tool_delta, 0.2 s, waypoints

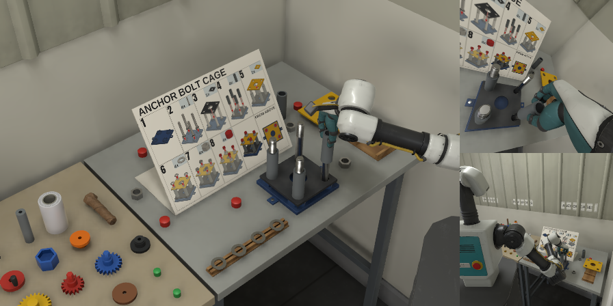R 228 1062 1263, 0 100 -2, -22 2 98, 23, tips 17 29 125, 22 68 126, 4 67 125, -10 41 66, -22 39 60. Base. Camera 1237, -1 66 75, 100 2 0

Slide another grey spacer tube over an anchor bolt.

R500501542500500500485t500516495i499492498m501491497r500500500l501500500 B500500500
